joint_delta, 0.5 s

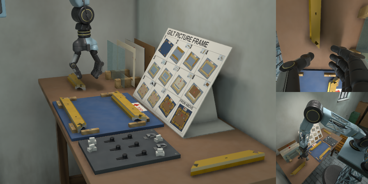R joints -38 61 -7 109 26 10 13, 564 313 74, 3 0 -100, 100 -7 3, 50, tips 0 -38 176, 30 36 179, 0 35 178, -30 35 178. Torso joints 820. Base. Camera 26 -1308 538, 42 85 -31, 90 -45 0

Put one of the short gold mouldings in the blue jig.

R367538450395551597574501t500500500i500501500m500500500 B500500500
